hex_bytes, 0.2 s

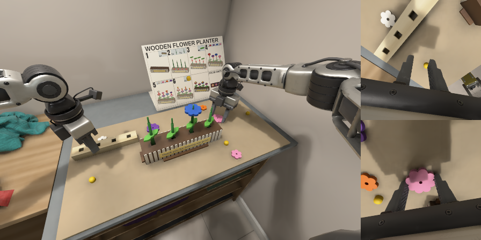R 171 441 478, -10 99 -11, 74 0 -67, 49. L -269 354 257, 0 100 0, 78 0 -62, 29. Base. Head -13 44. Camera 1286, 0 69 72, 100 0 0

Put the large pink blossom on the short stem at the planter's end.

7E17FD7A1800800800A4287F80C810800800800601800800800800800
